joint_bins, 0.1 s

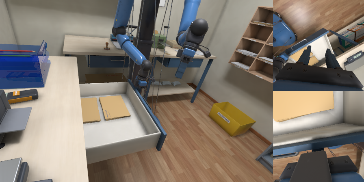R joints -27 -20 89 -6 -71 120, 249 -151 70, 0 -11 -99, -100 1 0, 0. L joints -32 24 91 7 -99 -94, 533 -94 368, 17 -25 -95, 76 -58 29, 49. Torso joints 836. Camera 1023 -554 629, -76 39 -52, 36 92 16

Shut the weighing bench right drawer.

142 126 129 118 128 118 0 128 128 128 128 128 128 134 128
